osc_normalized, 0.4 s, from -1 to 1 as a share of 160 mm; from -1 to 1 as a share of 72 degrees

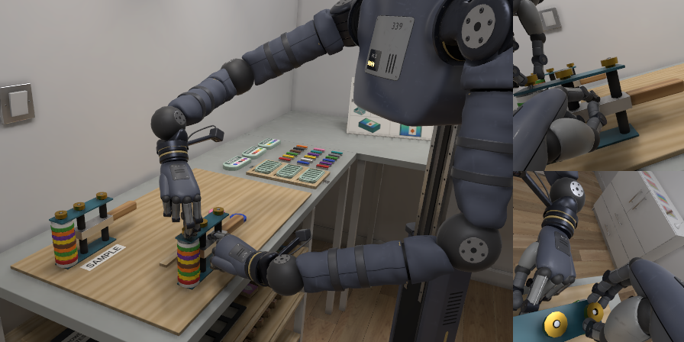R 504 -38 995, 0 -1 -100, -9 100 -1, 17, tips 16 30 124, 24 62 125, 7 64 126, -9 40 58, -21 41 52. L 415 -58 893, 4 -69 -73, -64 54 -54, 0, tips 33 -78 94, 29 -110 122, 6 -40 64, -10 -37 59, -22 -38 54. Camera 623 767 1423, -29 -89 -35, -95 29 4

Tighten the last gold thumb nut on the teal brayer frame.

[-0.003, 0.004, 0.000, 0.000, 0.002, -0.489, 0.95, -0.005, -0.025, 0.002, 0.000, 0.016, 0.005, -0.003, 0.017, 0.001, -0.006, 0.005, -0.005, -0.001, 0.009, -0.009, 0.000, -0.001, 0.000, 0.000, 0.000, 0.000, 1.00, 0.000, 0.000, 0.000, 0.006, -0.002, -0.010, 0.000, 0.000, 0.000, 0.000, 0.000, 0.000, 0.000, 0.000, 0.000]
